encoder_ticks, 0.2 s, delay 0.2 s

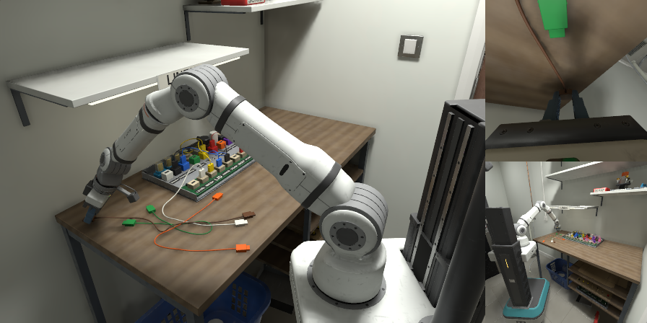R joints 27 51 82 -143 -20 125, 741 -302 29, 54 -4 -84, 8 100 0, 21. Torso joints 471. Base. Camera 268 553 651, 1 -88 -47, -100 1 -4
2360,2631,2978,418,1816,3475,21,471,0,0,2048

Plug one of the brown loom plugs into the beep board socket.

2349,2528,3127,417,1812,3453,0,471,0,0,2048
